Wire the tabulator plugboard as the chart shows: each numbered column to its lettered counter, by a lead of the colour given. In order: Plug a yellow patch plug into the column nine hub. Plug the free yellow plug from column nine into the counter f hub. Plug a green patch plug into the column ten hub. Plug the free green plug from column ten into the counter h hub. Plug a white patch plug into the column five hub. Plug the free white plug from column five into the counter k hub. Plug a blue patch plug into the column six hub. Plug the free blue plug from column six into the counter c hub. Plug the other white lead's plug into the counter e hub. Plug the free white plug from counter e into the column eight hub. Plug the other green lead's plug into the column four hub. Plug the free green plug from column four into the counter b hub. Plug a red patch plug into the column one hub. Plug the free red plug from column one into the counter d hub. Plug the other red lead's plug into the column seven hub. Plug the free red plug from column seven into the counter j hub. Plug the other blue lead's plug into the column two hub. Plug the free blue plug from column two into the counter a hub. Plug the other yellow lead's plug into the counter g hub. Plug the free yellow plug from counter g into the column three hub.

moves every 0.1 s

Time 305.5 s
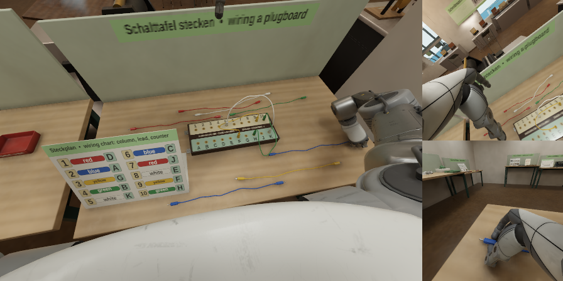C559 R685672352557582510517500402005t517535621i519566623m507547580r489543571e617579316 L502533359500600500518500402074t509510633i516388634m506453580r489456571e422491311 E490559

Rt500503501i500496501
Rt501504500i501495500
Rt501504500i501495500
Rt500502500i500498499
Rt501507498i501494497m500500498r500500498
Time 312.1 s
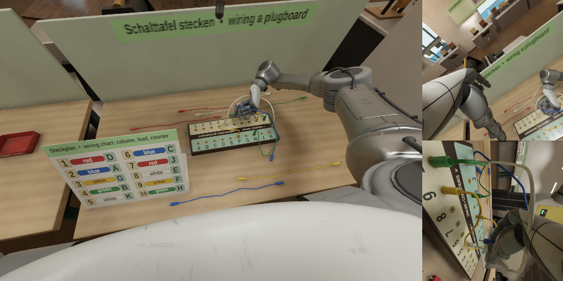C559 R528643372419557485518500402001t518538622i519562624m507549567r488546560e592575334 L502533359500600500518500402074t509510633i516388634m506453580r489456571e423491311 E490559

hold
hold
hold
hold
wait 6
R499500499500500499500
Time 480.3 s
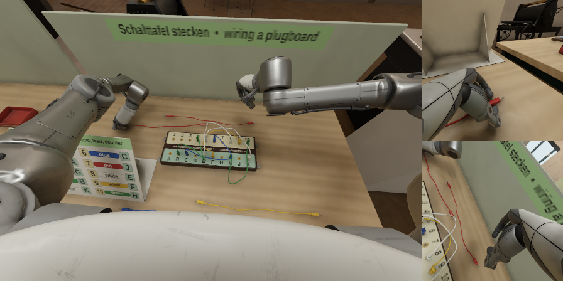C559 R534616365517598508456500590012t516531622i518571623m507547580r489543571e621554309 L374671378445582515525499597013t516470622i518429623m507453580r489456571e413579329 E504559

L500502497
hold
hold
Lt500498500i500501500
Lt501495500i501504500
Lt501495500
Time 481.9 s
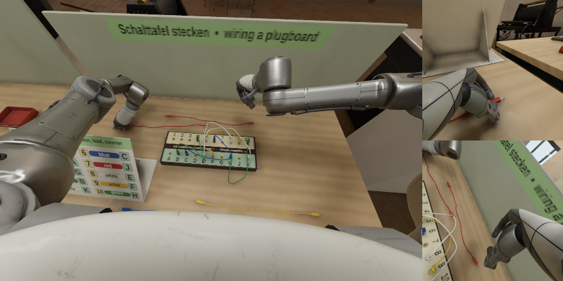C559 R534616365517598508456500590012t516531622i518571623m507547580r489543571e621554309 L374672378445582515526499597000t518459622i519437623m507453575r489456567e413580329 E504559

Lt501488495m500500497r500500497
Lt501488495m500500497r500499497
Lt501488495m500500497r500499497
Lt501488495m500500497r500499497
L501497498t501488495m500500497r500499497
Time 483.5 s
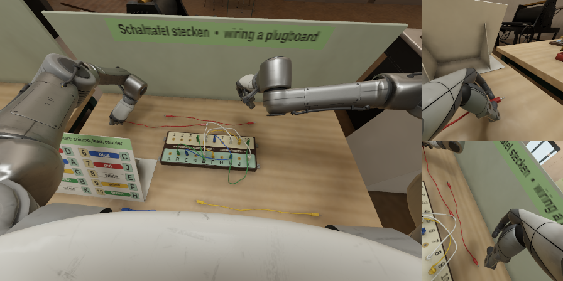C559 R534617365517598508456501590012t516531622i518571623m507547580r489543571e621554309 L376659377446583516526499596000t518459622i519437623m507452568r489454560e405563331 E504559

L511445494496501485500t501488495
L513443493494501482500t500488495
L518444491493502480500t500488495
L526448489493502478500t500488495
L534457486492502476500t500488495
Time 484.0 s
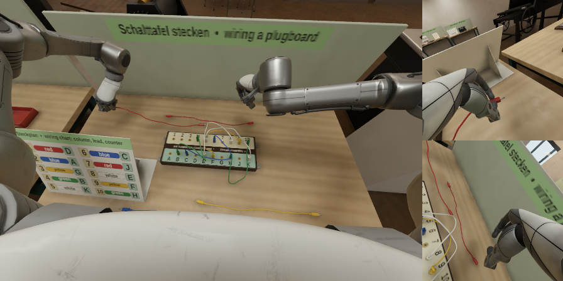C559 R534616365517598508456500590012t516531622i518571623m507547580r489543571e621554309 L387631373476597509530499595000t518459622i519437623m507452568r489454560e389538325 E504559

L542467484491502475500t500488495
L547478483491503476500t500488495e495493495
L550486482492503478500t500488495
L552493480492502479500t500488495
L554498479492502479500t500488495
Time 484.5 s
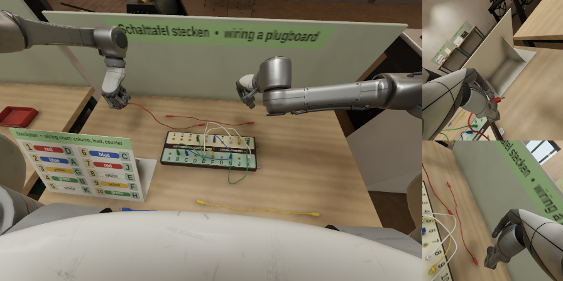C559 R534616365517598508456501590012t516531622i518571623m507547580r489543571e621554309 L413621364517598495534499594000t518459622i519437623m507452568r489454560e384533321 E504559

L553501480492502479500t500488495
L553502480491502477500t500488495
L551504481490503474500t500488495
L548507482489503472500t500488495
L540513485488503472500t500488495e510537505
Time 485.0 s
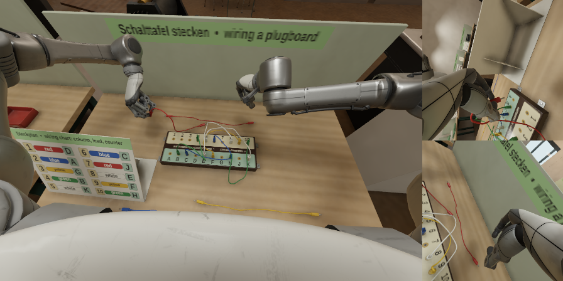C559 R534616365517598508456500590012t516531622i518571623m507547580r489543571e621554309 L441622353554581478539499592000t518459622i519437623m507452568r489454560e385545323 E504559

L532521489488503472500t500488495e516544508
L523530492491502478500t500487495
L515538494496501488500t500487495
L509537496499500496500t500487495
L504532497t500488495
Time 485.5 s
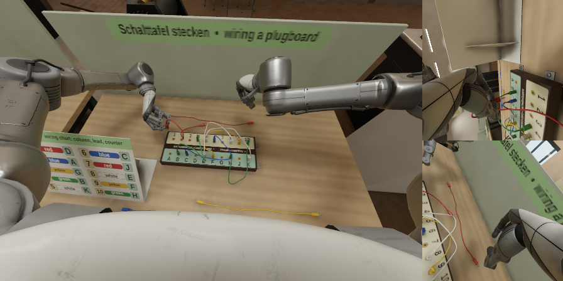C559 R534617365517598508456500590012t516531622i518571623m507547580r489543571e621554309 L453637349574557466542500591000t518459622i519437623m507452568r489454560e392564325 E504559

L502521498t500488495
L501509498t500488495i502512495
Lt500490496i502510496
L500499499t500494498i501506498m500499500
Lt500495498i501504498
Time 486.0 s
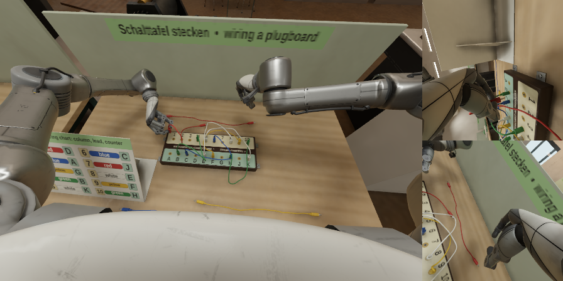C559 R534617365517598508456500590012t516531622i518571623m507547580r489543571e621554309 L453643349574558466542499591000t518460622i519438623m507452567r489454560e394568325 E504559

Lt500495498
Lt500494498
Lt500493498i501506498
Lt500493498
Lt500493498
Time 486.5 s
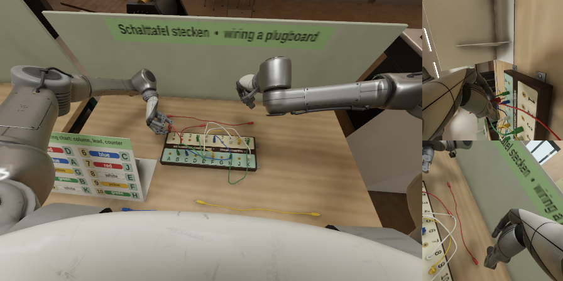C559 R534617365517598508456500590012t516531622i518571623m507547580r489543571e621554309 L453643349574558466542499591000t518459622i519437623m507451568r489454560e394568325 E504559

Lt500493497i501507497
Lt500492497i501508497
Lt500492497
Lt500491497
L500500498t500491496i501508496
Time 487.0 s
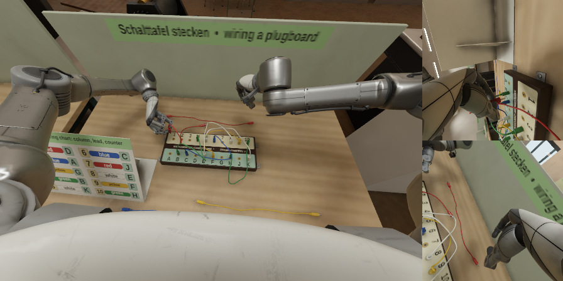C559 R534617365517598508456500590012t516531622i518571623m507547580r489543571e621554309 L453643349574558466542499591000t518459623i519438624m507451568r489454560e394568325 E504559

L500508499501500499500t500490496
L501516499501500497500t501490496i502509496
L501519499501500496500t501490496
L500518500501500497500t501490496
L500515500501500498500t501490496
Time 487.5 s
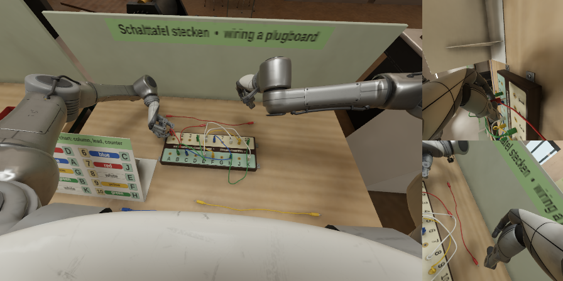C559 R534617365517598508456500590012t516531622i518571623m507547580r489543571e621554309 L453651349577554467542496591000t518459623i520438624m507451568r489454560e397574324 E504559

L500514498t501490496
L501511498t501490496
L501507499
L500505499
L500504498
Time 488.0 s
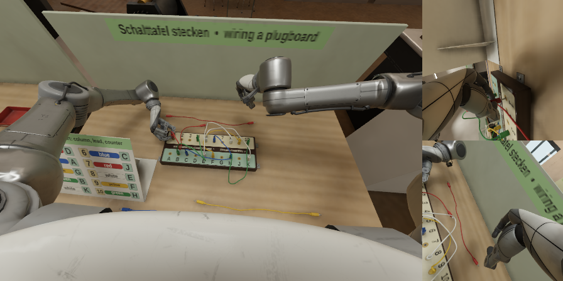C559 R534617365517598508456500590012t516531622i518571623m507547580r489543571e620554309 L453656350578554467542496591000t518459623i520438624m507451568r489454560e399579324 E504559

L500503498
L501502499501499500500
L501502499t501489495i501510495
L500501499t501487495i501511495
Lt501486494i502512494
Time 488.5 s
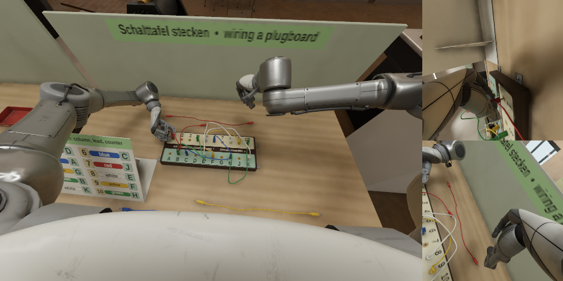C559 R534617365517598508456500590012t516531622i518571623m507547580r489543571e620554309 L454658350578554468541495591000t518459622i519438623m507451568r489454560e399579324 E504559

Lt501485494i502513494
Lt501485494
Lt502481491i503517491
L500502499t502478489i504520488
L500504499t503478489i503521487
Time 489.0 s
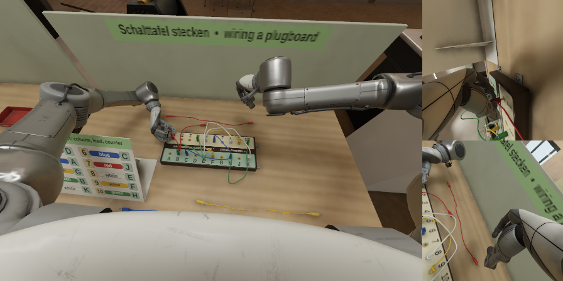C559 R534616365517598508456500590012t516531622i518571623m507547580r489543571e620554309 L453658350578554468541495591000t518459622i523438624m507451568r489454560e399579324 E504559

L501506500t503478489
L501506499t503478489
L501507498t503477489
L500509498t503477489i504520488
L500509498t503477489
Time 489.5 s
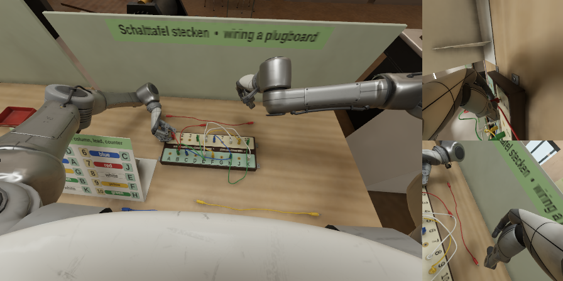C559 R534616365517598508456500590012t516531622i518571623m507547580r489543571e620554310 L453660350578554468541495591000t518459622i519438623m507451568r489454560e401581325 E504559

L501509498t502478489
Lt503477489
L501504498t503478489i504521488
L501502498t503477489
L501500498t503477489
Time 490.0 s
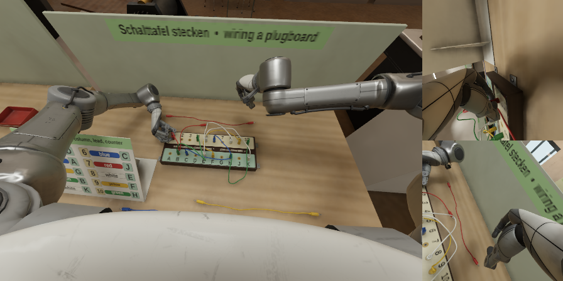C559 R534617365517598508456500590012t516531622i518571623m507547580r489543571e620554309 L453661350578554468541495591000t518459622i519438623m507451568r489454560e401582324 E504559

Lt502477489i504520488
Lt502477489
Lt502477489
Lt503477489
L500499499t503477489
Lt503477489
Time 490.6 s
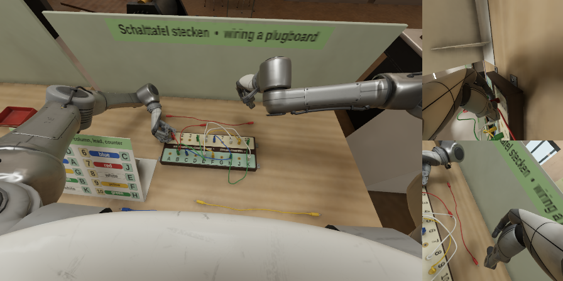C559 R534616365517598508456500590012t516531622i518571623m507547580r489543571e620554309 L453661350578554468541495591000t518459622i520438623m507451568r489454560e401581324 E504559

Lt503477489
L501499498t503478489
L500499499t503478489
Lt503477489
Lt503478489
Lt503478489
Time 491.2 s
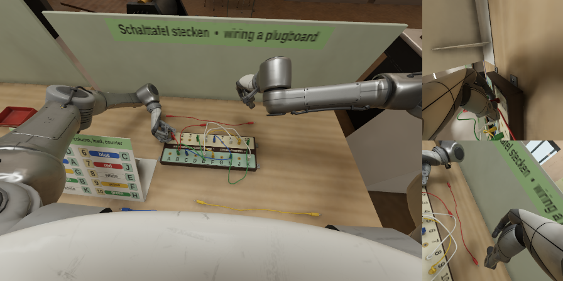C559 R534616365517598508456500590012t516531622i518571623m507547580r489543571e620554309 L453661350578554468541495591000t518459623i520438624m507451568r489454560e401581324 E504559

Lt502482492i503517491
Lt501493497i501507497
Lt500500499i501500500
Lt500501500i501499500
L501499498t500501500i500499500
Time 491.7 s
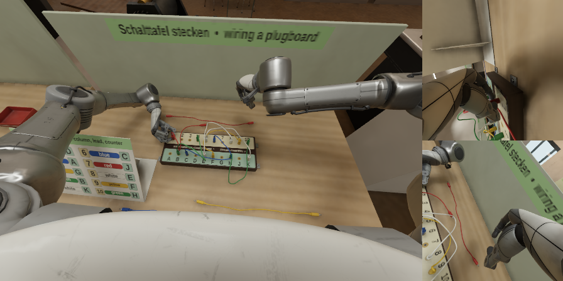C559 R534616365517598508456500590012t516531622i518571623m507547580r489543571e621554309 L453661350578554468541495591001t518461623i520437624m507451568r489454560e401581324 E504559

Lt500501500i500499500
Lt500502500i500497500
Lt499508500i499493500m500501503r500501503
Lt498510500i498492500m500501506r500502506
Lt499506500i499496500m500500506r500502508
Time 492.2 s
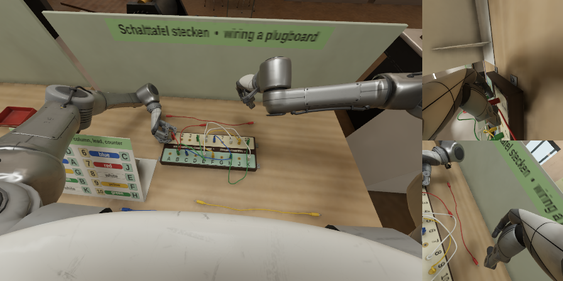C559 R534616365517598508456500590012t516531622i518571623m507547580r489543571e620554309 L453660350578554468541495591013t516469623i518429624m507452572r489455564e401581324 E504559

Lm499500507r500502507
Lm499501506r500501505
L500498499m500501505
L498491499m500500502
L496481500m500500501
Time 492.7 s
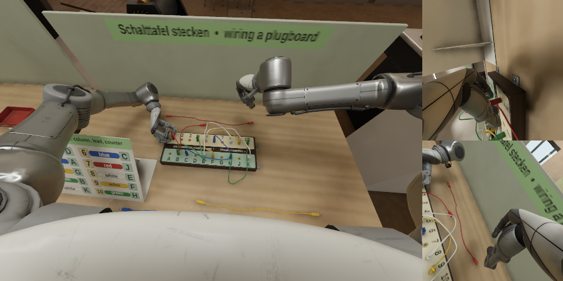C559 R534617365517598508456500590012t516531622i518571623m507547580r489543571e620554309 L453658350578554468541495591013t516470623i518429624m507453579r489457571e400580324 E504559

L493470501m500500501
L492460502
L492451502
L494446501499499500500
L497453498499494504500
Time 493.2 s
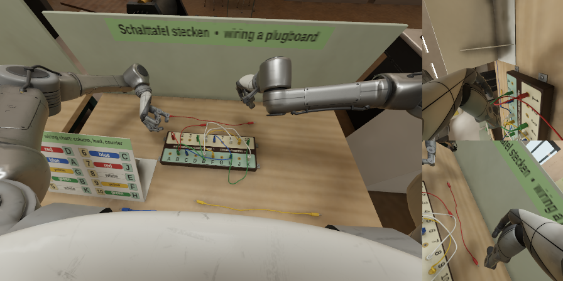C559 R534617365517598508456500590012t516531622i518571623m507547580r489543571e621554309 L449633351577557471537496593013t516470623i518429624m507453580r489457571e387563322 E504559

L499465495499488507500
L500478495499485508500e481480490
L500489496499486507500e486487491
L501495498499491504500e494495496
hold
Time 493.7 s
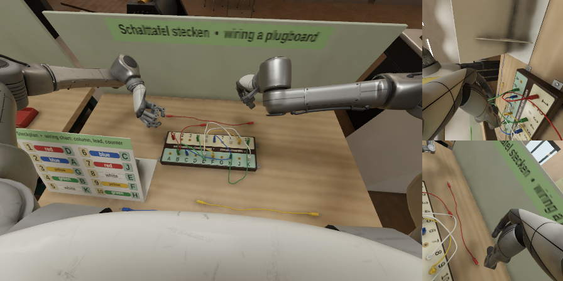C559 R534617365517598508456500590012t516531622i518571623m507547580r489543571e621554309 L449627351575564485520500598013t516470623i518429624m507453580r489457571e380556318 E504559

hold
hold
hold
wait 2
L500500499
hold
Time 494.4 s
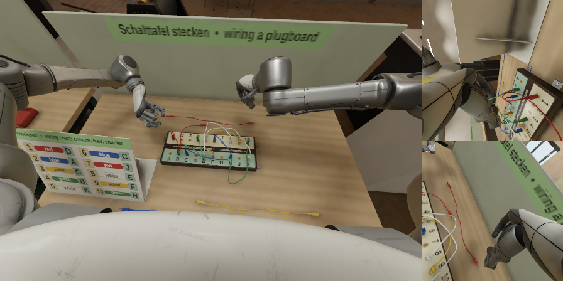C559 R534617365517598508456500590012t516531622i518571623m507547580r489543571e621554309 L449628351575564485520500598013t516470623i518429624m507453580r489457571e380556318 E504559

hold
hold
B500498500
B498491500
B495480500
B492469500
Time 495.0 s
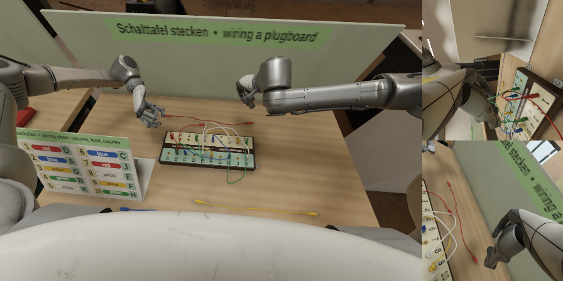C559 R535617365518598508456501590012t516531622i518571623m507547580r489543571e623554308 L450628350576563485520500598013t516470623i518429624m507453580r489457571e382556317 E504559

B490459500
B488450499
B486443499
B485439500
B485436500
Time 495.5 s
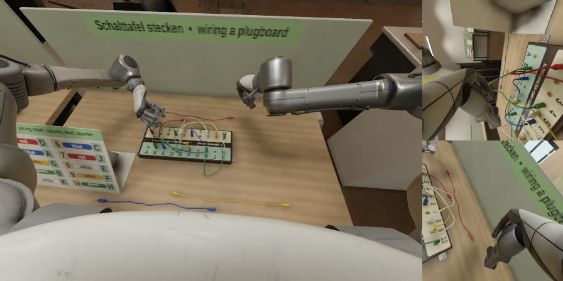C559 R534617365517598508456500590012t516531622i518571623m507547580r489543571e621554309 L449628351575564485520500598013t516470623i518429624m507453580r489457571e380556318 E504559

B484434500
B484436500
B485439499
B487444499
B489451500
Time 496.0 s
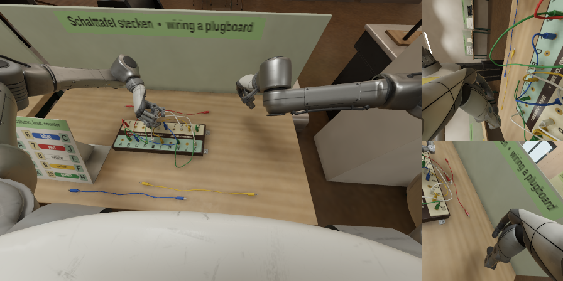C559 R534617365517598508456500590012t516531622i518571623m507547580r489543571e620554309 L448628351575564485520500598013t516470623i518429624m507453580r489457571e379556318 E504559

B491460500
B492470499
B495481500
hold
hold
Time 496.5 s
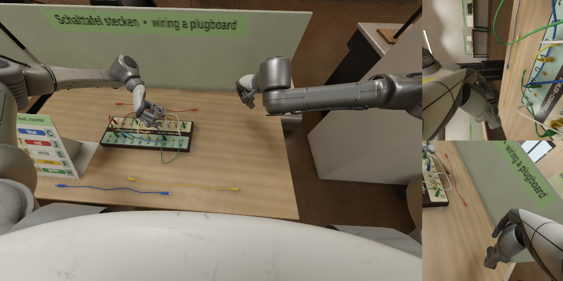C559 R533617365517598508455500590012t516531622i518571623m507547580r489543571e619554310 L448627351575564485520500598013t516470623i518429624m507453580r489457571e378556318 E504559

hold
hold
hold
hold
E508500
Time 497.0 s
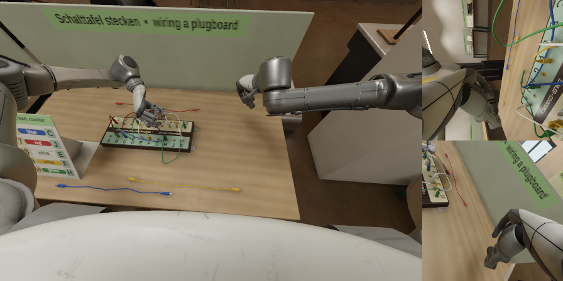C559 R534617365517598508456500590012t516531622i518571623m507547580r489543571e620554309 L449628351575564485520500598013t516470623i518429624m507453580r489457571e380556318 E504559

E531500
E560500
E580500
E580500
E558500
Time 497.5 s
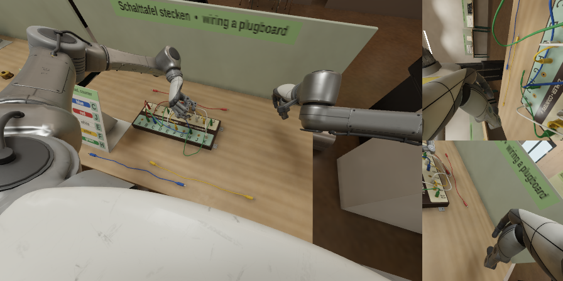C559 R570617350519598503483501598012t516531622i518571623m507547580r489543571e637554271 L484628360568564464547500588013t516470623i518429624m507453580r489457571e409556348 E520559

hold
hold
hold
hold
hold
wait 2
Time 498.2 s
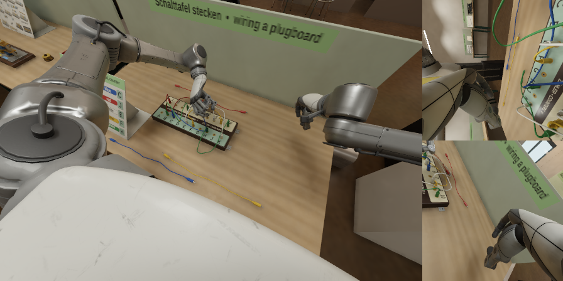C559 R583617341519598501494500600012t516531622i518571623m507547580r489543571e641554256 L499628361564564457556500583013t516470623i518429624m507453580r489457571e422556357 E527559

L502499499500498500500
L507499502499493501500
L513499506497485501500
L520498512495475502500e496506498
L525497520491465504500e495506498
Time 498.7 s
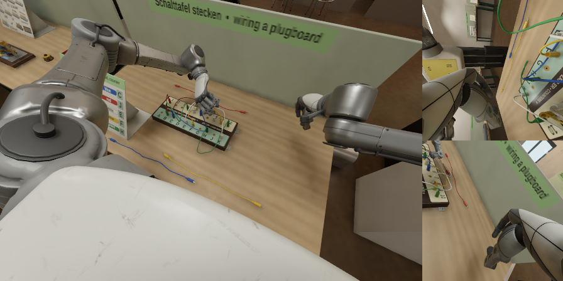C559 R583617341519598501494500600012t516531622i518571623m507547580r489543571e641554256 L506627366572564472531507595013t516470623i518429624m507453580r489457571e421558356 E527559

L527496530486457506500e492508496
L524498541480449508500e490510495
L517500551473443509500e486511493
L506504559467440510500e485511492
L492512564460438510500e484512491
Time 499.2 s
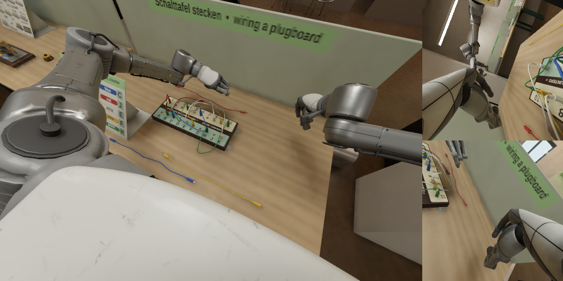C559 R583617341519598501494500600012t516531622i518571623m507547580r489543571e641554256 L514629393566575509439546564013t516470623i518429624m507453580r489457571e415561354 E527559

L478519564455437508500e483511490
L465528559453438507500e483511490
L454535549452441506500e484509490
L448540537454444504500e485509491
L448541525458449502500
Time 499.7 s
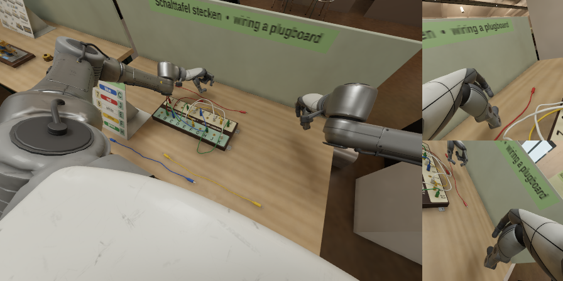C559 R583617341519598501494500600012t516531622i518571623m507547580r489543571e641554256 L493647420551586495431538438013t516470623i518429624m507453580r489457571e407565350 E527559

L452539513463456502500
L459533505470465501500
L469525500477473501500
L480516498485482501500
L491506498494492501500
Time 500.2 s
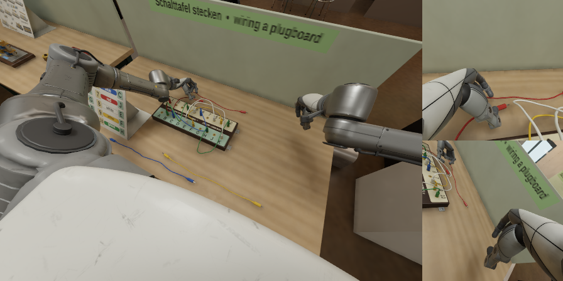C559 R583617341519598501494500600012t516531622i518571623m507547580r489543571e641554256 L476661422556581484472500404013t516470623i518429624m507453580r489457571e403567346 E527559

hold
hold
L500498499500500501500
hold
L506502497501498502500
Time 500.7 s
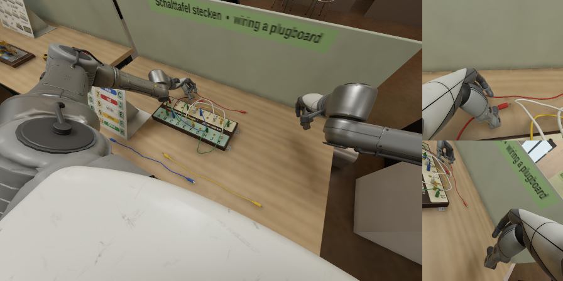C559 R583617341519598501494501600012t516531622i518571623m507547580r489543571e641554256 L476661422555582484473500404013t516470623i518429624m507453580r489457571e402567346 E527559

L513507495501496506500
L514510495502494510500
L513510497503492511500
L509512498503493508500
L508514498502496504500
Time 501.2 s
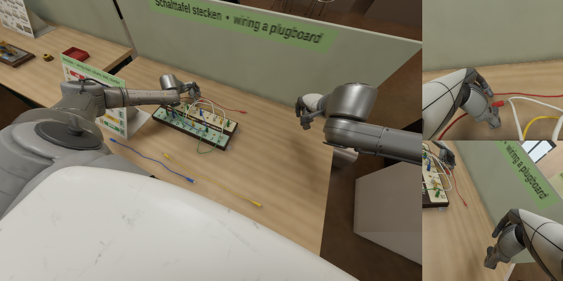C559 R583617341519598501494500600012t516531622i518571623m507547580r489543571e641554256 L481668421543590492483500401013t516470623i518429624m507453580r489457571e401587338 E527559

L506514498
L504510498
L502504499
hold
hold
Lt500499500
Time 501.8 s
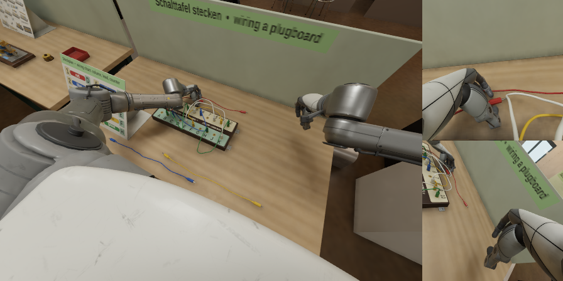C559 R583617341519598501494500600012t516531622i518571623m507547580r489543571e641554256 L483672421543590493484500401013t516470623i518429624m507453580r489457571e404591337 E527559

Lt501496500i500504500
Lt501494500i500505500
Lt501494500i500505500
Lt501494500i500505500
Lt501495500i501505500
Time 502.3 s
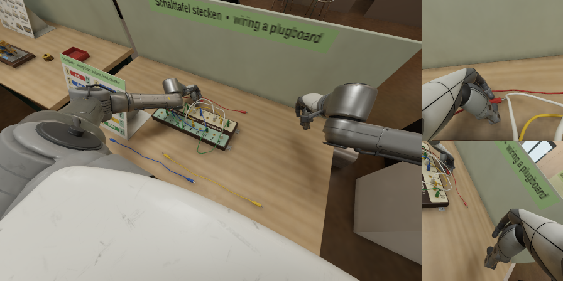C559 R583617341519598501494500600012t516531622i518571623m507547580r489543571e641554256 L483672421543590493484500401002t518462623i518435624m507453580r489457571e404591337 E527559

Lt501494500i501505500
Lt500497499i500503499
Lt501492496i501508495m500500497r500499498
Lt501488494i502513492r500500497
Lt501487494m500500496r500500497
